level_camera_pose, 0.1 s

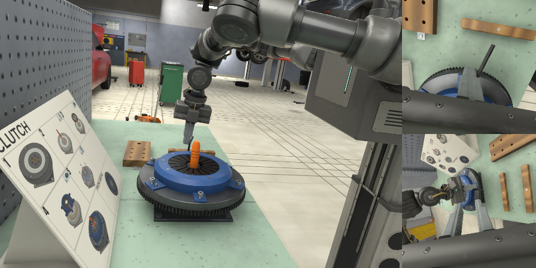R 14 87 1064, -25 58 -77, -15 77 63, 24. L -14 280 843, -9 99 8, 99 9 10, 0. Base. Camera 406, 3 29 96, 99 -12 0
R504522516475558423485577563024 L497570461491599508599509510000 B500500500

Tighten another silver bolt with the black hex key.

L504570459499599512600500507000
